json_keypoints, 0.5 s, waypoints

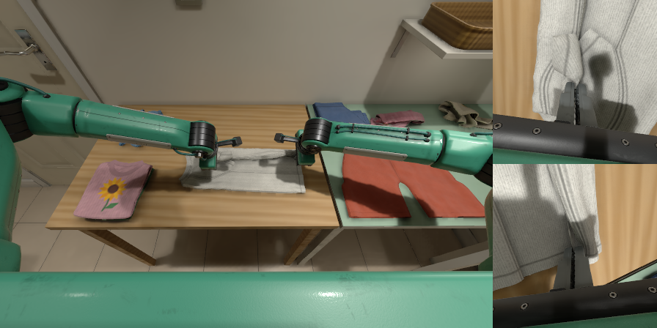R 598 -188 28, 39 1 -92, 92 -1 39, 2. L 575 117 38, 39 1 -92, -92 0 -39, 3. Base. Head 0 53. Camera 130 0 603, 60 0 -80, 0 -100 0
{"right": {"points": [550.8, -188.9, 138.5, 587.8, -188.2, 23.8, 608.3, -188.3, 32.6]}, "left": {"points": [527.4, 115.8, 148.8, 563.7, 116.6, 33.8, 585.3, 116.6, 43.0]}, "base": [0.0, 0.0, 0.000], "head": [-0.001, 0.921]}

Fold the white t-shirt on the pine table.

{"right": {"points": [545.0, -188.3, 132.9, 583.1, -187.4, 18.4, 606.0, -187.6, 28.8]}, "left": {"points": [517.8, 116.6, 138.1, 558.4, 117.5, 24.7, 576.9, 117.5, 33.2]}, "head": [-0.003, 0.921]}
